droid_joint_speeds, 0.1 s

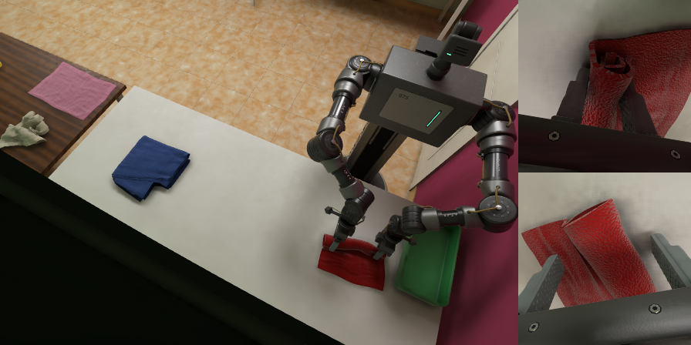R joints 88 3 -114 75 -60 -15 73, 625 -57 41, 34 0 -94, -94 0 -34, 92. L joints 89 14 -118 90 -56 -21 75, 593 129 23, 35 0 -94, 94 0 35, 31. Torso joints 745. Base. Camera 1048 -227 1272, -41 -20 -89, -45 90 1

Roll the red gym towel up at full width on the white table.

[-0.06, -0.04, -0.02, -0.19, 0.04, 0.10, -0.12, 0.31, 0.00, 0.00, 0.00, -0.01, 0.00, 0.00, 0.00, 0.72, 0.000, 0.000, 0.000, 0.00]
